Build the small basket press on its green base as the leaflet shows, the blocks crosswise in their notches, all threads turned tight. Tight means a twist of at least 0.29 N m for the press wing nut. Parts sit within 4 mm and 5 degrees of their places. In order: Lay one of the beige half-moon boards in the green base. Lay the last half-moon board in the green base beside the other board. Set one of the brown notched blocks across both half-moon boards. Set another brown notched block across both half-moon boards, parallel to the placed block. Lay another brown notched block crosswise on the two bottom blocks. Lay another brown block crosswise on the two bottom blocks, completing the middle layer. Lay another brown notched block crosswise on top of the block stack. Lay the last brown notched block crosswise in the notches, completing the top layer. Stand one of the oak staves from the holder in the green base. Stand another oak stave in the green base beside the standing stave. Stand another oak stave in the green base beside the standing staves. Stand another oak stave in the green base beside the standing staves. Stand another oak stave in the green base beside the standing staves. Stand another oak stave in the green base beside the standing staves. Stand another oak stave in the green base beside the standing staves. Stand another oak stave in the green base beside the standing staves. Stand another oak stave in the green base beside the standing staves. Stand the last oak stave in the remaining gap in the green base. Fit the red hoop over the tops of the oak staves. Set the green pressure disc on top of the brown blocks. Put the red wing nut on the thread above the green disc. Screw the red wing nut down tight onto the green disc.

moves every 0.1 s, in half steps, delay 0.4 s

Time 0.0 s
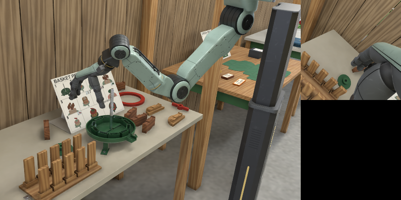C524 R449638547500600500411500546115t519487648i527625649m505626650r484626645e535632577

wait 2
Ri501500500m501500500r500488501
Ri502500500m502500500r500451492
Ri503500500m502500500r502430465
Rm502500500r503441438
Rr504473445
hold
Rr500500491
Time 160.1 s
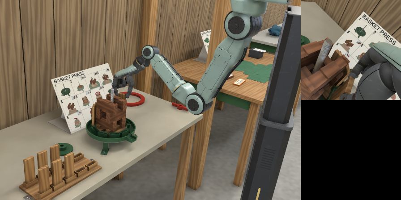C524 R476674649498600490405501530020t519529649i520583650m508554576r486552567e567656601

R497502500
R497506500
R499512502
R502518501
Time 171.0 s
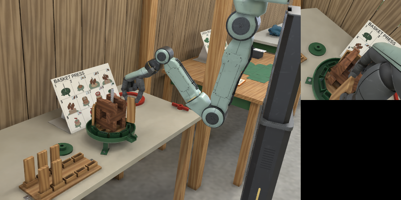C524 R492663616495599491411500546019t520530648i520584649m508553576r486551568e584662584

R454530535503526500500
R471516515503514503500
R490506505
hold
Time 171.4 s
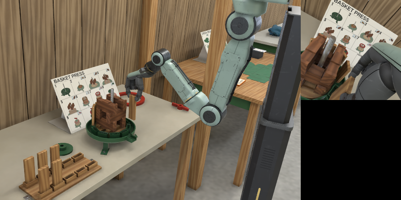C524 R490671637494600493433501574019t520530648i520584649m508553576r486551568e581661586

hold
hold
hold
hold
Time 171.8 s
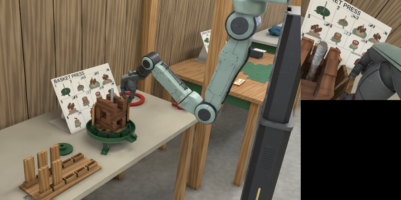C524 R484675642493600495443500582019t520530648i520584649m508553576r486551568e576660588

R500502500
hold
hold
hold
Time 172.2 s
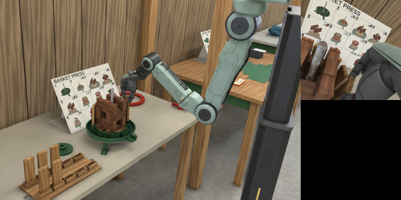C524 R484675642492600495443499582019t520530648i520584649m508553576r486551568e576660588

R500502500501500498500
R500506500501502498500
R500510500
R502516501
R502520501
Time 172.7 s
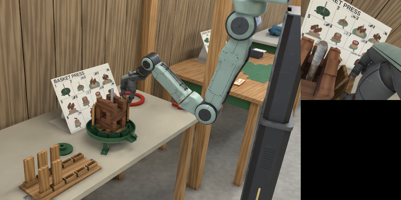C524 R484676642493600496443499582019t520530648i520584649m508553576r486551568e577660588

R500522500
R501524498
R500522500
R500516500
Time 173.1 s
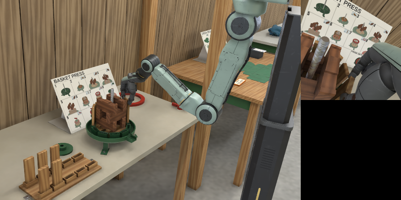C524 R484679642493600496443499582019t520530648i520584649m508553576r486551568e577660587

R500510500
R500506500
R500506500501500498500
R500504500
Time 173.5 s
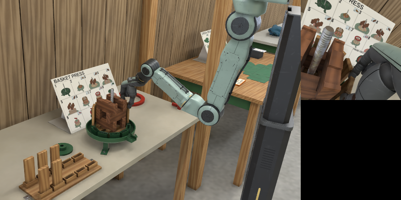C524 R484684642493600496444499583019t520530648i520584649m508553576r486551568e579661586

hold
Rt500509499i501492499m500501499r500501499
Rt500503500i500497500m500501500r500501500
Rt500499500i500501500m500499500r500499500
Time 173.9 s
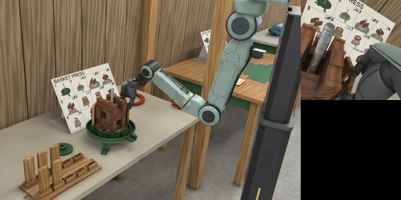C524 R484684642493600497444498583019t520530648i520583649m508553576r486551568e580661586

Rm500499501r500499501
Ri500501500
Rt500500499i500502500
Ri500503500
hold
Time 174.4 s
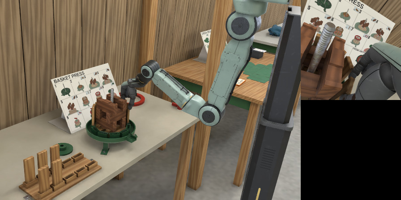C524 R484684642493600497444499583022t519527649i520584649m508553577r486551568e580661586

Rt501500500i500503500
Ri500503500
R497500500i500504500
R497490500
R497476500t500501500
R500460497498498499500
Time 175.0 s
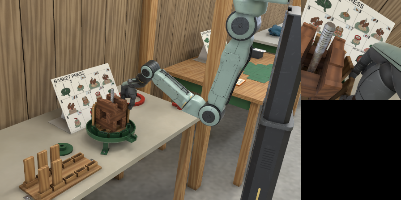C524 R484685642493600497444499583023t520526648i520585649m508553577r486551568e580661586

R506446490500494497500i500499500
R516434466504482495500t500499500m500500503r500499503
R521430442507468492500t500498501i500499501m500500507r500499506
R508438420509460489500m500500507r500499507
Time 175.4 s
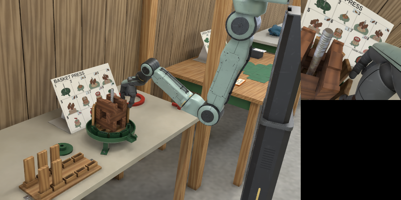C524 R484681642493600497444499583024t520527648i520588649m508553577r486551568e579661586

R487452405510454488500m500500507r500499507
R467472397510452488500t500499500m500500506r500499505
R449488397512452489500m500500503
R437502401512454492500m500500503r500500502
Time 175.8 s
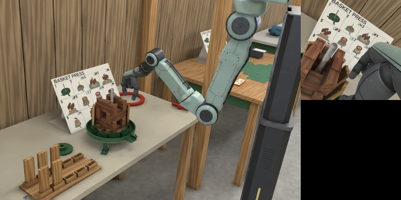C524 R488667633497600500430498572025t520526648i520587650m508553582r487549573e577661586

R434512406512454495500
R430520410512452495500
R425526412514452496500
R424528416514452499500
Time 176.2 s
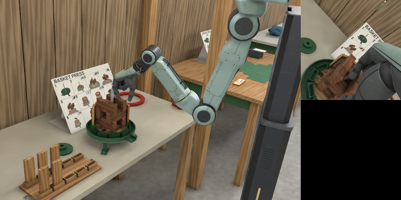C524 R479661611504599511409499542026t520525649i520587650m508552588r487548579e572660584

R423532421514452502500
R423536423513452503500
R425538427515450505500
R425540430513450506500
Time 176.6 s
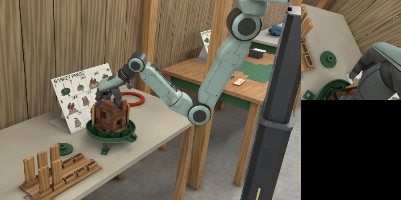C524 R463666592502597524400501508026t520524649i520587650m508552590r487549580e564658580

R424540432513450509500
R424542432512450510500
R423544433512450510500
R421544435511452512500
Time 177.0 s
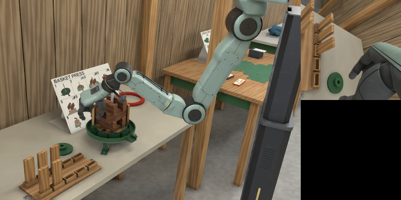C524 R446673576491594534404501471026t520524649i520587650m508552590r487549580e557655576

R425542437509454513500
R440534451506462511500
R461524466503474508500
R480512483500486506500
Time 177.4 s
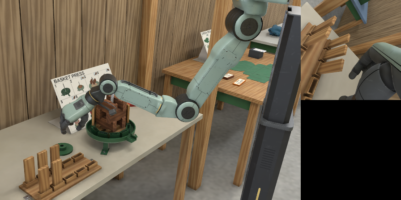C524 R428682561472589537422502438026t520524649i520587650m508552590r487549580e549651573

hold
hold
hold
R500514497
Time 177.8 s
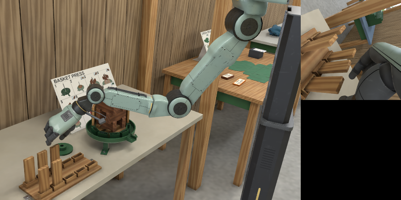C524 R416689552459585533439501421026t520524649i520587650m508552590r487549580e540646571

R500524497
R501526498
R500522500
R500522500
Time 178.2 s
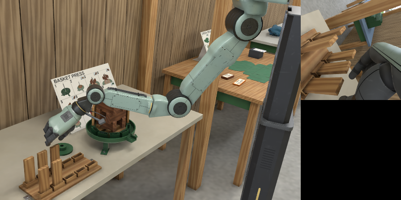C524 R416689552458585532439500421026t520524649i520587650m508552590r487549580e540646571

R500518500
R501512498
hold
hold
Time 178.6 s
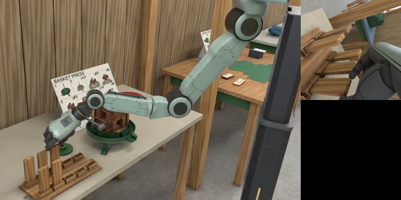C524 R415695551458585532439500421026t520524649i520587650m508552590r487549580e540646571

hold
hold
Rt500502500i500498500
Rt499505500i500494500
hold
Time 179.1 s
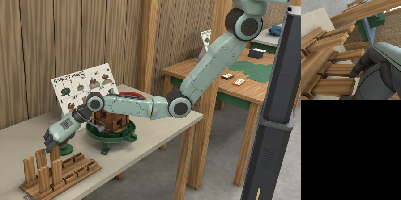C524 R416697551458585532439500420026t520524649i520587650m508552590r487549580e540646571

Rt500505500i501494500
Rt501503499i501496499
Rt501507498i501492498m500500497r500500497
Rt501512497i501488497m500499496r500500496
Rt501513497i501488497
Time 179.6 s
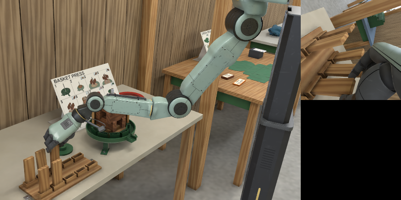C524 R416697551458585532439500420022t519527649i520584650m508552590r487549580e540646571

Ri502488497m500500496r500500497
Rm500500496r500500497
Rm500500496r500500497
Rm500500496r500501497
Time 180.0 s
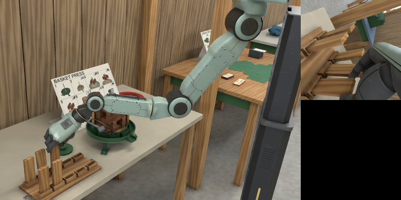C524 R416697551458585532439500420020t520528648i520582650m508552586r487549577e540646571

Rm500500496r500501497
hold
R500498500m500501497r500501497
R500488500
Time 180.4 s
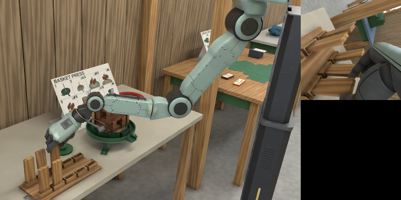C524 R416697551458585532439500420019t520528648i521582650m508552582r487549573e540646571

R500476500
R500466500m500501499r500501498
R502458501
R502456507498504499500
